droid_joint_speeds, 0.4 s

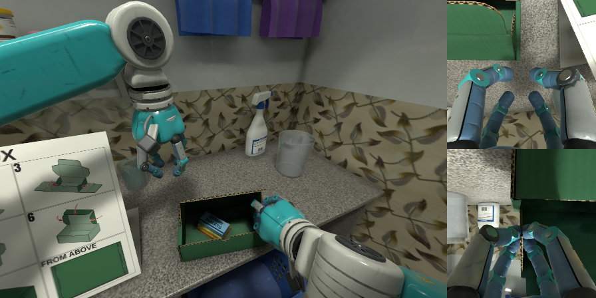R joints 0 24 -50 114 -38 -61 19, 402 -157 97, 87 1 -49, 32 73 60, 1, tips 0 -7 122, 7 0 122, 0 7 122, -8 0 122. L joints 57 13 -49 86 49 -106 21, 454 33 204, 9 0 -100, -71 71 -6, 30, tips 0 22 123, 21 0 123, 0 -22 123, -21 0 123. Torso joints 642. Base. Head -12 30. Camera 164 -18 402, 85 -18 -50, -21 -98 0

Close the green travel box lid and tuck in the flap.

[0.00, -0.01, 0.00, -0.01, -0.01, 0.00, 0.00, 1.00, 0.000, 0.000, 0.000, 0.000, 0.000, 0.000, 0.000, 0.000, 0.000, 0.000, 0.000, 0.000, 0.28, -0.49, -0.04, -0.77, 0.06, 0.18, -0.04, 0.76, 0.000, 0.000, 0.000, 0.000, 0.000, 0.000, 0.000, 0.000, 0.000, 0.000, 0.000, 0.000, 0.003, 0.000, 0.000, 0.000, 0.00, 0.00]
